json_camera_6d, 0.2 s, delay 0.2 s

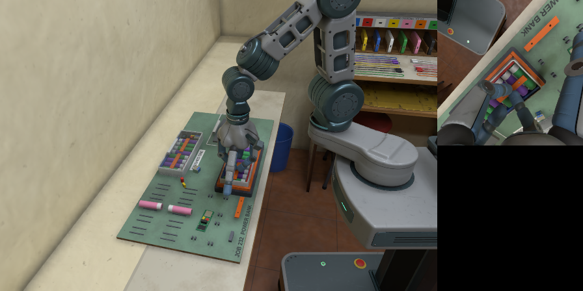R 55 60 970, 3 81 59, -97 -13 23, 0, tips 0 -8 157, 126 0 136, 0 10 157, -20 0 125. Base. Camera 686, -3 -81 -59
{"arm": {"position": [0.055, 0.060, 0.970], "rotation": [-0.258, 0.577, -0.775, -0.966, -0.127, 0.226], "gripper": 0.000, "thumb": [0.000, -0.008, 0.157], "index": [0.126, 0.000, 0.136], "middle": [0.000, 0.010, 0.157], "ring": [-0.020, 0.000, 0.125]}, "base": [0.000, 0.000, 0.000]}

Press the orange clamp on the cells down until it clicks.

{"arm": {"position": [0.055, 0.066, 0.974], "rotation": [-0.257, 0.577, -0.775, -0.966, -0.128, 0.226], "gripper": 0.000, "thumb": [0.000, -0.008, 0.157], "index": [0.126, 0.000, 0.136], "middle": [0.000, 0.003, 0.154], "ring": [-0.020, 0.000, 0.125]}, "base": [0.000, 0.000, 0.000]}
